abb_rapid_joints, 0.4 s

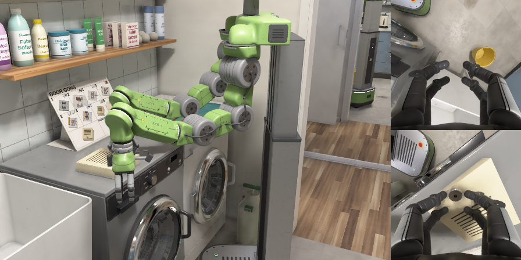R joints -37 39 12 61 115 149 122, 536 122 912, 3 -6 -100, 84 54 0, 32, tips 18 -24 147, 18 24 146, -18 24 146, -18 -24 146. L joints 39 4 67 45 57 -150 -59, 447 518 948, -2 9 -100, -17 98 9, 25, tips 18 20 146, 18 -20 147, -18 -20 146, -18 20 146. Torso joints 701. Base. Camera 190 1635 1573, 3 -94 -34, -100 -4 0
T_ROB_R: MoveAbsJ [-36.7,39.5,11.7,61.5,115.3,148.5,122.1], vmax, fine, tool0;
T_ROB_R: g_MoveTo 32.1;
T_ROB_R: Set_thumb [17.9,-24.2,146.6];
T_ROB_R: Set_index [18.4,23.9,146.4];
T_ROB_R: Set_middle [-18.4,23.7,146.2];
T_ROB_R: Set_ring [-18.4,-23.6,146.4];
T_ROB_L: MoveAbsJ [38.8,4.3,67.1,44.5,56.5,-149.7,-59.5], vmax, fine, tool0;
T_ROB_L: g_MoveTo 24.7;
T_ROB_L: Set_thumb [18.1,20.3,146.3];
T_ROB_L: Set_index [18.4,-20.4,146.6];
T_ROB_L: Set_middle [-18.4,-19.8,146.4];
T_ROB_L: Set_ring [-18.4,19.8,146.4];
Set_torso [701.3];
Set_base [0.0,0.0,0.0];

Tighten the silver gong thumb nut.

T_ROB_R: MoveAbsJ [-36.9,37.1,16.4,58.7,123.0,140.1,75.1], vmax, fine, tool0;
T_ROB_R: g_MoveTo 32.7;
T_ROB_R: Set_thumb [17.9,-24.3,146.5];
T_ROB_R: Set_index [18.4,24.0,146.4];
T_ROB_R: Set_middle [-18.4,23.5,146.2];
T_ROB_R: Set_ring [-18.4,-23.9,146.5];
T_ROB_L: g_MoveTo 24.4;
T_ROB_L: Set_index [18.4,-20.4,146.7];
T_ROB_L: Set_middle [-18.4,-19.6,146.6];
T_ROB_L: Set_ring [-18.4,19.6,146.6];
